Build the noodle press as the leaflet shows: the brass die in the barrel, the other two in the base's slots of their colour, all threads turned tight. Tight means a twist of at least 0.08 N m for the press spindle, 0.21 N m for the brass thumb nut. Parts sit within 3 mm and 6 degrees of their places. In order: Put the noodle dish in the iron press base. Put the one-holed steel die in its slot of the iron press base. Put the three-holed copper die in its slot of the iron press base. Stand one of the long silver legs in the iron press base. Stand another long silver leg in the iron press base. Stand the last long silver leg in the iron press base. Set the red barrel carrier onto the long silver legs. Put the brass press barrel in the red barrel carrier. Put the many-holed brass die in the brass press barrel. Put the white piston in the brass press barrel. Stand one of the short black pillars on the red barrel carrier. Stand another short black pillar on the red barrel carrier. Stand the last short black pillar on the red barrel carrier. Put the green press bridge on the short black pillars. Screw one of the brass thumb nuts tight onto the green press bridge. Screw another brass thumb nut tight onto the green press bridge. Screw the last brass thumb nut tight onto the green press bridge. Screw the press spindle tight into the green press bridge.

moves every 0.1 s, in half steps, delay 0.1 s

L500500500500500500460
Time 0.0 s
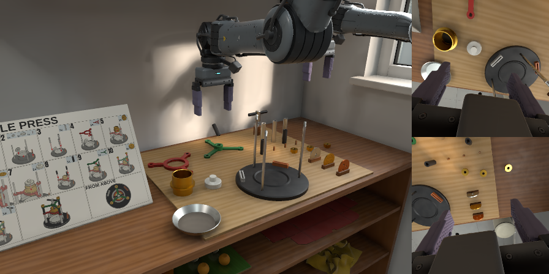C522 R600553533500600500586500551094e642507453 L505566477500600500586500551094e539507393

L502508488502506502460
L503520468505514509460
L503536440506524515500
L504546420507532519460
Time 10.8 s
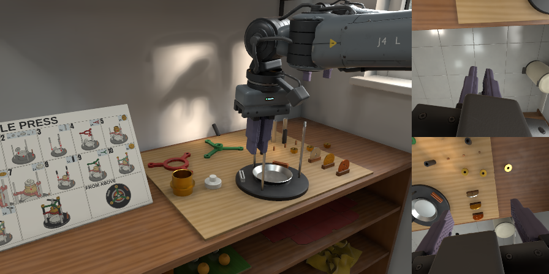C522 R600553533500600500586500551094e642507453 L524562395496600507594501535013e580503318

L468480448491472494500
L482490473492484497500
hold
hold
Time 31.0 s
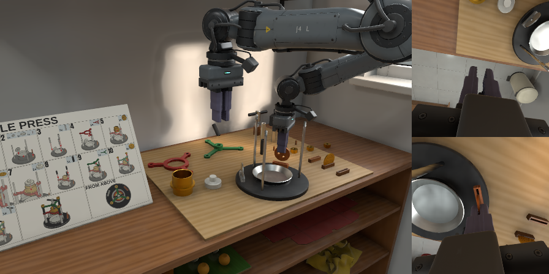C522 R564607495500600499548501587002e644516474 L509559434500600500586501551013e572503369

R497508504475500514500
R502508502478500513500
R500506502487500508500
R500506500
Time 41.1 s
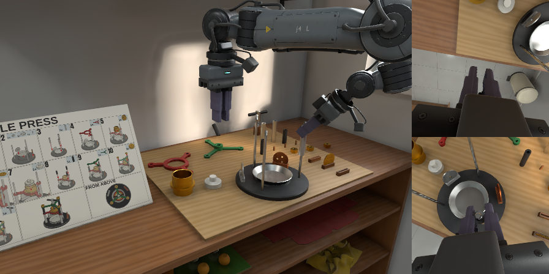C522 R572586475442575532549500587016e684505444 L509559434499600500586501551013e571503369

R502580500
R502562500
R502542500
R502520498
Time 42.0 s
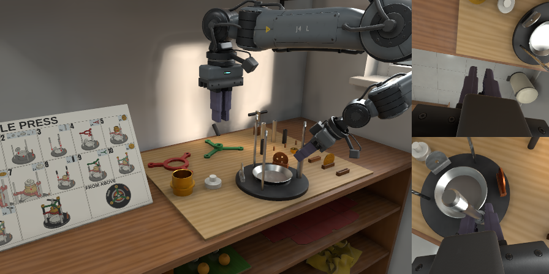C522 R572603475442574532549500587016e676509446 L509559434500600500586501551013e572503369

hold
hold
hold
hold
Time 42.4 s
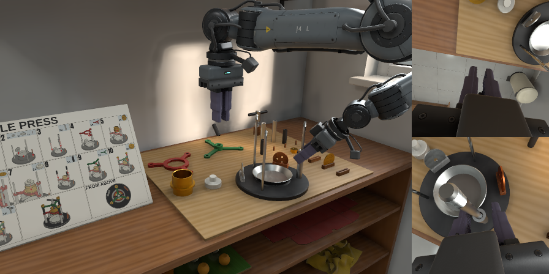C522 R572604475442575532549500587036e675509446 L509559434500600500586501551013e572503369

R502496498
R515480492
R531462485
R549450483
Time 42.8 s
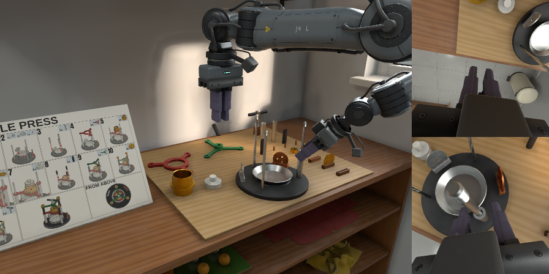C522 R574600474442575532549500587036e677509446 L509559434500600500586501551013e572503369

R561444495
R576458532e582466529
R584474570500500500500e580468555
R580486596
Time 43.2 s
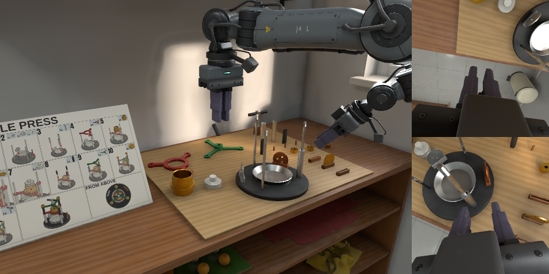C522 R589591477442575532549500587036e693502447 L509559434500600500586501551013e572503369

R569492604
R549496613500500500500
R534498621
R519500624498500498500
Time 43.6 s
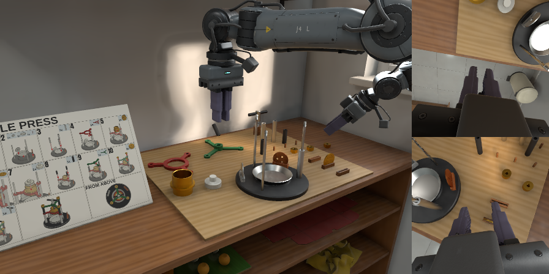C522 R602589501442575532549500587036e705496461 L509559434500600500586500551013e572503369

R506500627
R489500624
R471504619
R448506609
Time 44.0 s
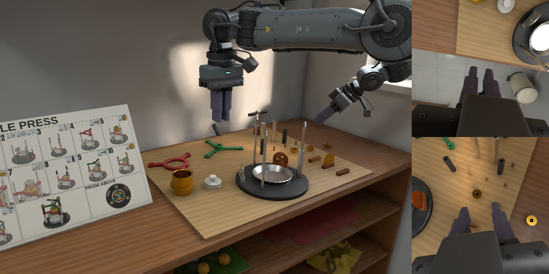C522 R602589528443576532549500587036e703497477 L509559434500600500586501551013e572503369

R428506600
R418508586498500498500
R419510574
R439516553
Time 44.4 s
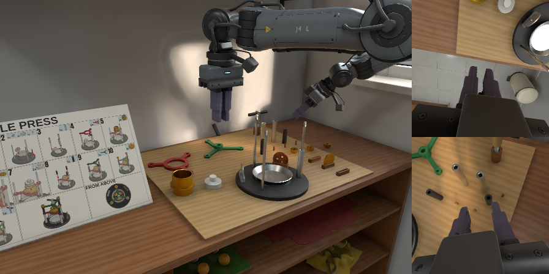C522 R586591549444576531549500587036e687505489 L509559434499600500586501551013e571503369

R461522530
R482516511
hold
hold
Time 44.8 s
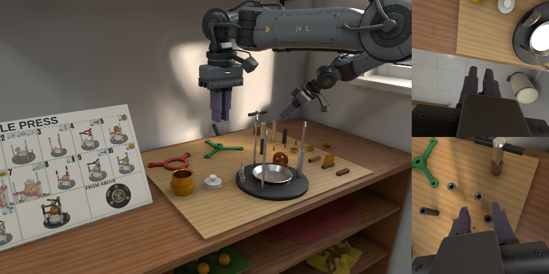C522 R578594555444577531549500587036e675509494 L509559434499600500586501551013e571503369

hold
R487516506
R476530512
R472532514502500500500
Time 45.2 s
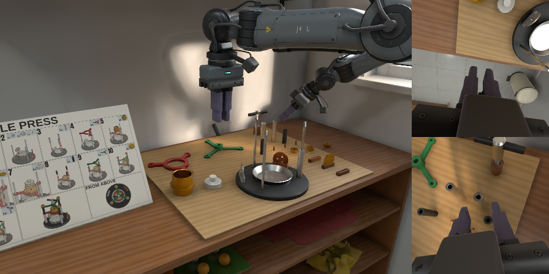C522 R577597556444577531549500587036e673509495 L509559434500600500586501551013e572503369

R478530511
R480526509
R482524511
R482524511
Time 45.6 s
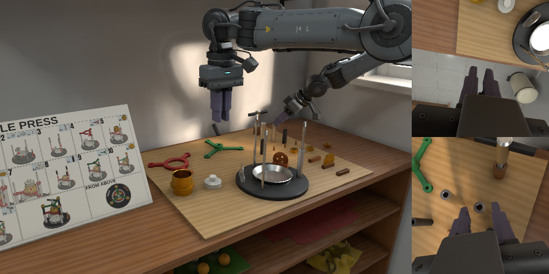C522 R572603559444576532549500587036e664510497 L509559434499600500586501551013e571503369

R484522510
R489512504
R498504502
hold
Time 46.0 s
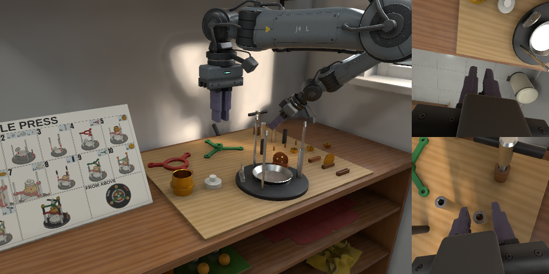C522 R569607560444576532549500587036e657511499 L509559434499600500586501551013e571503369

hold
hold
hold
R500500500500500500464
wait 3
